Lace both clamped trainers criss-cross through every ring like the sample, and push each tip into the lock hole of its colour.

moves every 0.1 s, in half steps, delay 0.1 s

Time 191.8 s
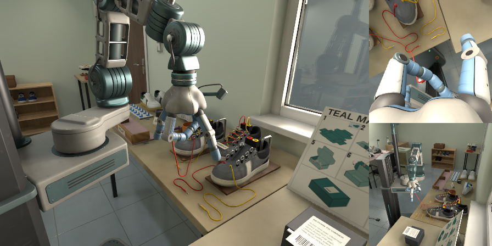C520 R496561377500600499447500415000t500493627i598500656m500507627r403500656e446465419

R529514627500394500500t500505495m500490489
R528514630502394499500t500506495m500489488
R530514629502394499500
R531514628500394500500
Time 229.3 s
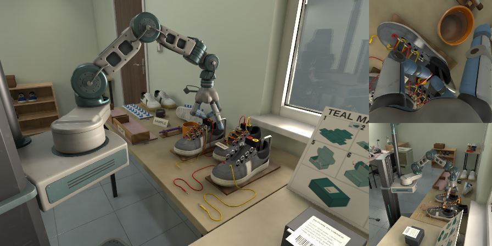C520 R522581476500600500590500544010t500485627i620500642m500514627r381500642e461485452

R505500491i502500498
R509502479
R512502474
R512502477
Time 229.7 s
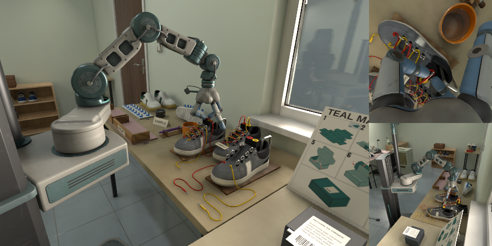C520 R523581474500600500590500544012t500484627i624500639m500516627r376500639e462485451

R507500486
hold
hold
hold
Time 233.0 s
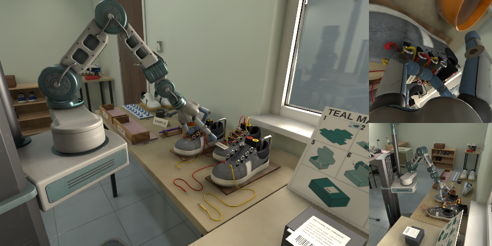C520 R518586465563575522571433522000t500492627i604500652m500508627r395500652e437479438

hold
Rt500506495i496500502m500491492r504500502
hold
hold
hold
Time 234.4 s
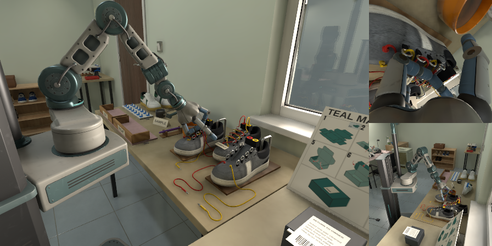C520 R518587466563574524569433527000t500492628i598500655m500508628r401500655e437480438

R498498520492472494500
R497500518489468493500
R497500515491470492500
R497500513492476494500
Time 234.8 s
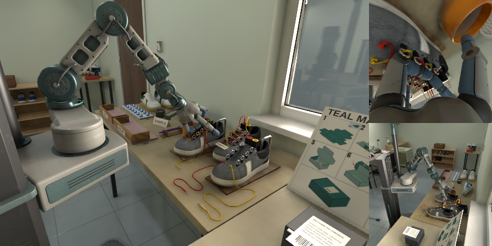C520 R517587471561573531559433545000t500492628i597500656m500508628r403500656e438480437

R498500507497486497500
hold
hold
R500502503500500500500
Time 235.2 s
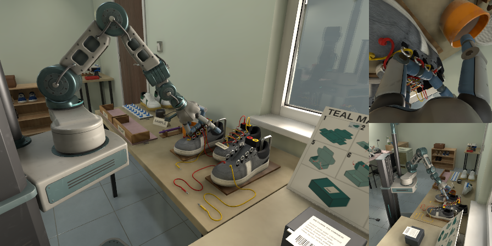C520 R517587472559572535553432551000t500492628i597500656m500508628r403500656e439481436

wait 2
Rt500505495i501500499r499500499
Rt500501497i509500495m500496495r491500495
Rt500495499i520500487m500504498r479500487
Rt500492500i520500487m500508500
Rt500492501m500509501r486500490
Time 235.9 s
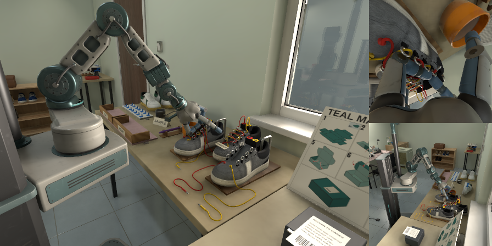C520 R517587472559572535553432551000t500490626i609500649m500509626r390500649e439481436

Rt500493502i509500494m500508502r490500492
Ri506500495m500503501r493500494
Rt500497501i505500496
R499498498r497500498
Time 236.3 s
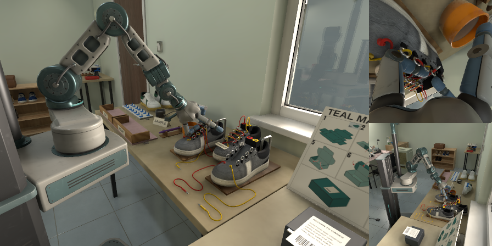C520 R517586472559572535553432551014t500483627i622500640m500516627r378500639e439481436

R496488495
R491480495498500501500t500500499m500499500
R487476497498500507500t500503498i499500501m500496497r504500503
R488480502496502514500t500501499i500500499m500499499r501500500
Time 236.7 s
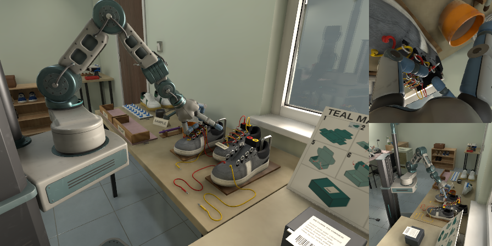C520 R515584471559573535554433552015t500482627i624500639m500516627r376500638e437479435

R491492511492504525500t500501501m500501501r499500499
R489504517489506533500i501500499r498500498
R493514519490504532500t500501501m500501501
R499518517492504525500
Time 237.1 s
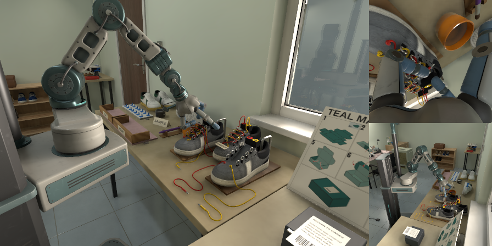C520 R513583474544585528566448553014t500483628i624500638m500516627r376500638e436476438

R505524512
R508526509498500504500
R507520505
R505512503
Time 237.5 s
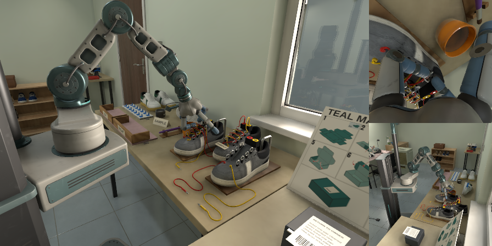C520 R513588476537589525571455554013t500484627i624500638m500516628r376500638e441479442

hold
hold
hold
hold
Rt500499501
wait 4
Rt500499501
hold
Rt500498501
hold
Rt500505500m500495500
Rt500505500
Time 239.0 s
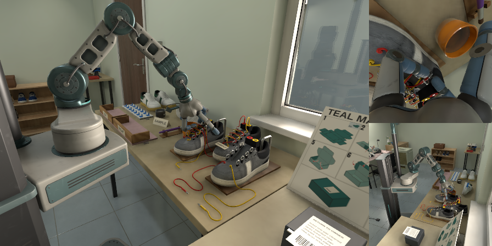C520 R514589477537589525571455554013t500484628i624500638m500516628r376500638e442480442

Rt500505500m500495500
Rt500505500m500495500
Rt500505500m500495500
Rt500505500m500495500
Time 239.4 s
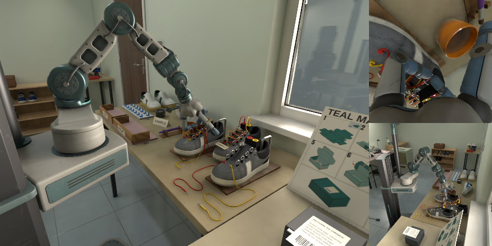C520 R513589476537589525572455554002t500489628i624500638m500510628r376500638e442480442

Rt500503497i498500502m500495496r501500501
Rt500507493i493500506m500490490r503500503
R504500499t500509491m500486486r506500505
Rt500507494i493500506m500489490r507500505
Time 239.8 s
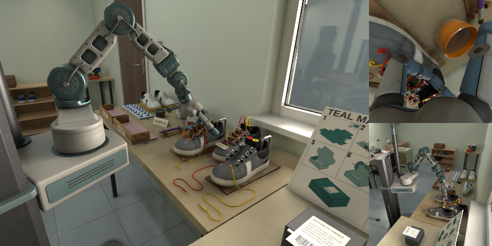C520 R513589476537589525571455554000t500492627i622500640m500508627r377500639e442480442

R501500502t500507494i493500505r507500505
R497500505i493500505m500488489r507500505
R493498514t500508493i493500505m500488488r506500504
R485498523t500506495i493500505m500491491r506500504
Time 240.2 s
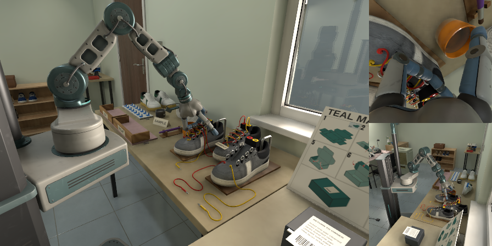C520 R513589477538589525571455554000t500493627i613500647m500507627r385500645e442480442

R482490525t500504497i493500505m500494495r506500504
R484474524i494500504r505500503
R483458520498500501500i498500501r505500503
R480446517495500504500i501500499r505500503e462482498
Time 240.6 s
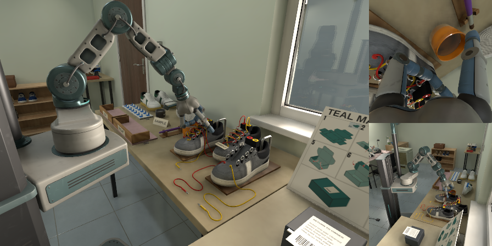C520 R510586482537589525571455554000t500493627i606500652m500507628r392500649e438478444

R463440515486500509500i501500499
R441440513476498518500i498500501r504500502
R422446513470496523500t500504496i497500502m500494494r504500502
R410454511469494526500i496500502m500493493r503500502
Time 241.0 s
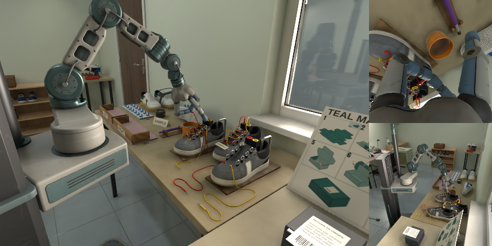C520 R502574484531594517574465558000t500493627i605500652m500507628r397500652e429473445

R394468508474490525500t500505495i498500501m500491492
R381488508482484523500t500506494m500490491r502500502
R374502509490480522500t500507493i498500501m500489489r504500502
R371508509494478521500t500508492m500488488
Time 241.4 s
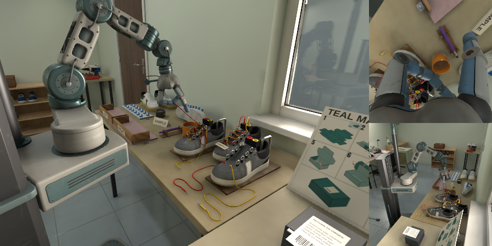C520 R480568486514599501573488568000t500493627i602500654m500507628r399500654e420470446

R379508508497480518500
R393504509499486514500
R413496508501490510500i499500500
R434490508t500507493m500490489
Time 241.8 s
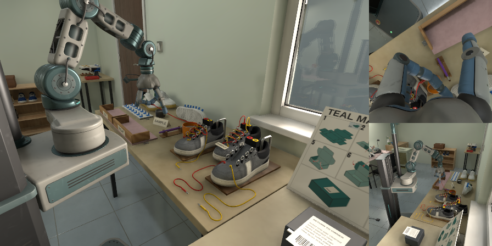C520 R454569488502600500564498577000t500493627i600500655m500507628r403500656e410467443

R451488507t500506494i498500501m500491491
R467490507t500504496i496500501m500494494r501500501
R483494504i497500501m500495495
R494498502
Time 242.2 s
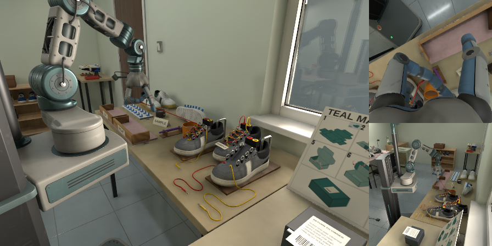C520 R443567490500600500562499579000t500493627i599500655m500507628r403500656e404466440

Rr499500500
hold
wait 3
Rt500503497i512500494r492500495
Rr488500493
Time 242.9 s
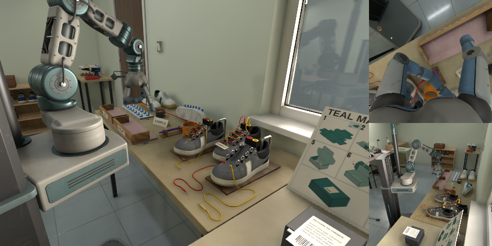C520 R442566490500600500562500579000t500493627i596500656m500507628r403500656e403466440

Ri512500493r488500493
Ri511500493r489500493
Ri511500492r489500492
Ri511500492r490500493
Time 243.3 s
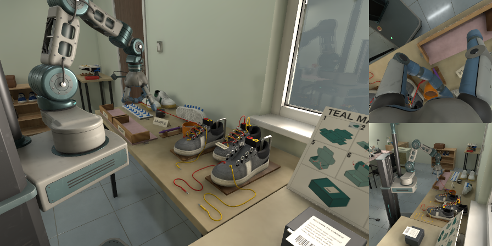C520 R442566490500600500562500579000t500493627i610500649m500507628r390500649e403466440

Ri509500493r491500492
Ri508500493r493500493
hold
hold
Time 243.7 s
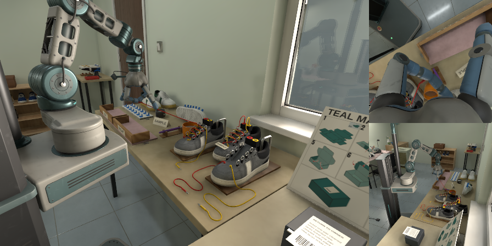C520 R442566490500600500562500579000t500493627i622500640m500507628r379500640e403466440

R506508485500502500500
R514520467500504500500
R526536447500506500500e507504489
R533550428500508500500e515506487
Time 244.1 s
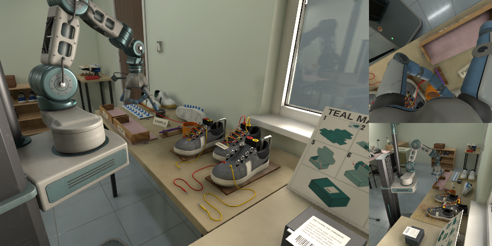C520 R443568487500600500563500578000t500493627i624500637m500507628r379500640e404466439

R536558418500510500500e525508489
R539558415500512500500
R537558414500510500500
R539558415499510498500
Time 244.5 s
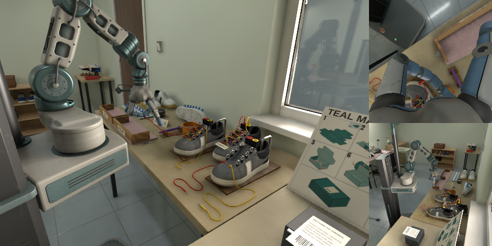C520 R451580470499600500568500573000t500493627i625500637m500507628r379500640e409467436

R538558418499510498500
R534558425499510498500
R529560442
R523560459500504500500
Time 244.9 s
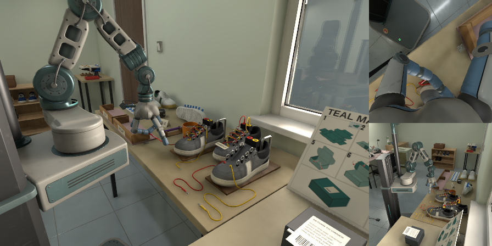C520 R458593453500600500573500568000t500493627i625500637m500507628r379500640e419470435

R518558475e551534502
R514556483
R508548488499500498500
R506538495
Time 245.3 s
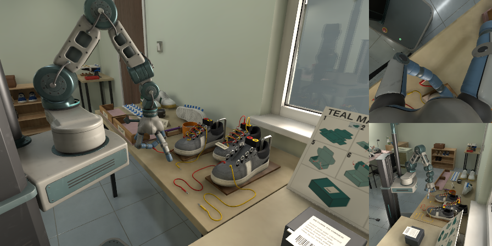C520 R462606446499600501574500567000t500493627i625500637m500507628r379500640e431476436

R502530499
R499526498
R502518499
R500512500i502500498r497500498
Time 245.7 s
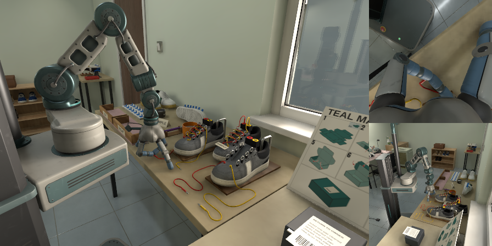C520 R463613445500600500575500567000t500493627i625500637m500507628r379500640e437481437

R500510500r497500498
Rr497500498
Rr497500497
Rr497500497
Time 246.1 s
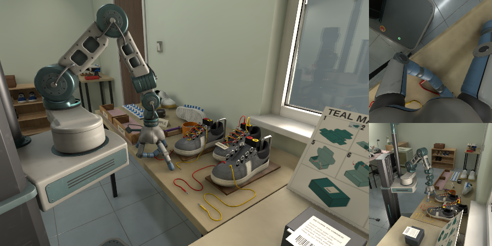C520 R463614445500600500575500567000t500493627i626500635m500507628r374500636e438482438

Rt500502498m500497497r499500499
Rt500500499m500500499
Rt500498500m500502500r501500501
Rt500495500m500505500
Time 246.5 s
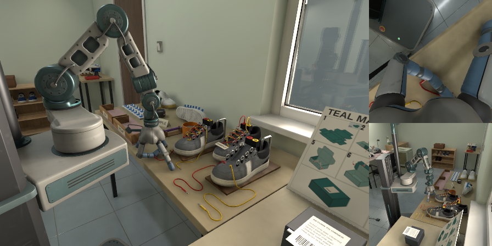C520 R463614445500600500574500567000t500493627i626500635m500507628r373500635e438482437

Rt500493500m500507500
Rt500492500i499500501m500509500r502500502
Ri498500502m500506500
hold
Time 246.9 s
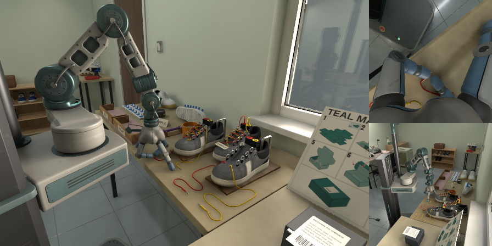C520 R463614445500600500574500567009t500486627i626500635m500514627r373500635e438482437

R500502500i499500501r502500503
R500496500r503500503
R498486501t500501500i499500502m500499500r503500504
R500468500500502500500r505500505
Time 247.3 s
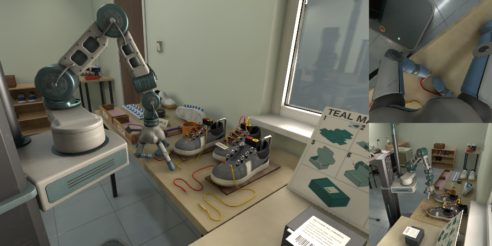C520 R463614445500600500575500567015t500483627i626500636m500517628r374500636e438482437

R502450499500506500500i498500503r502500502
R506444495500522500500i498500502
R512444493498542501500i499500501r499500499
R520450486498568501500r499500499
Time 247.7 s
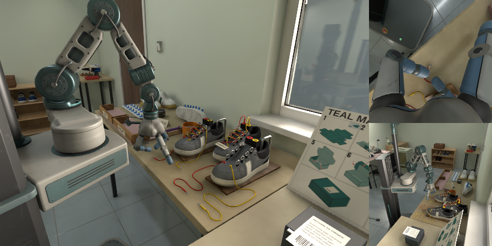C520 R464605445501600500579499561013t500484627i624500638m500516627r377500639e431475435

R526456484500590500500
R529460481500600500500e491484489
R529460481501604502500e493488488
R530460480500606500500e492486491
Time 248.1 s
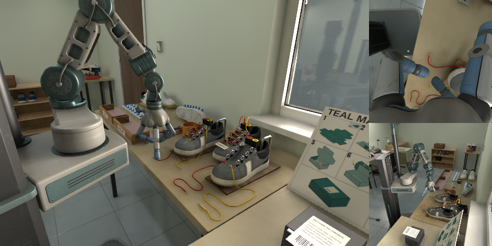C520 R469594442500600500600500505013t500484627i624500638m500516627r376500639e428470433

R530460480500606500500
R530470480500606500500
R530482480500606500500
R530500480500606500500
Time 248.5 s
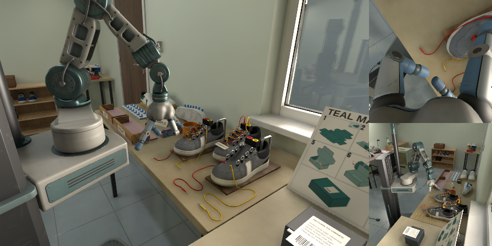C520 R475586437500600500573500432013t500484627i624500638m500516627r376500638e427468432

R529516481500606500500
R529526481500606500500
R530530480500606500500e543516495
R529534478500606500500e543520492
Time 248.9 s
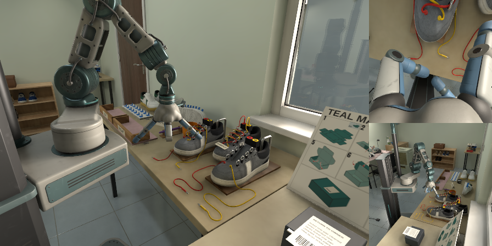C520 R481589433500600500503500400013t500484627i624500638m500516627r376500638e435468432

R527534480499604498500
R527530482499598498500
R526526484499588498500
R518520487500564500500
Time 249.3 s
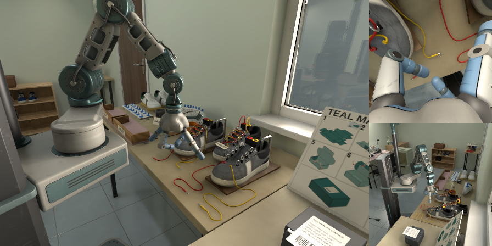C520 R487596429499600500433499426013t500484627i624500638m500516627r376500638e445472431

R510512494500540500500
R506506498502520499500
hold
R499500498
